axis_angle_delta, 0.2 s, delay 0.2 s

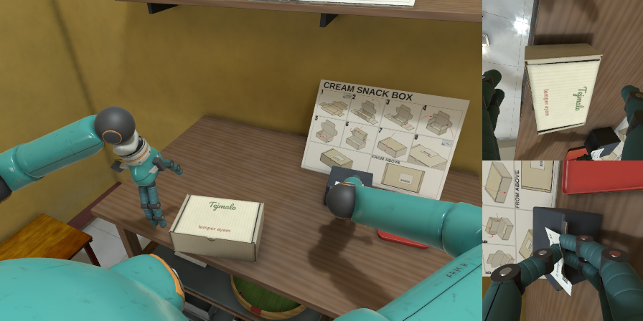R 632 -343 97, 78 -21 -58, -61 -6 -79, 0, tips 0 -6 144, 12 4 146, -12 7 148. L 456 108 165, 26 -16 -95, 97 3 26, 126, tips 0 75 145, 12 -74 147, -12 -74 147. Base. Camera -39 -223 676, 77 22 -59, 25 -97 -4

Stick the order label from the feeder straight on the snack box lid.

right position: -0.1 0.0 1.3; rotation: -0.89 -0.46 -0.01 1.7; thumb: 0.0 2.1 -1.4; index: 0.0 -1.8 -1.1; middle: 0.0 -2.4 -1.3
left position: -0.2 0.0 -0.1; thumb: 0.0 0.0 0.0; index: 0.0 0.0 0.1; middle: 0.0 0.1 0.0
base: 0.0 0.0 0.0
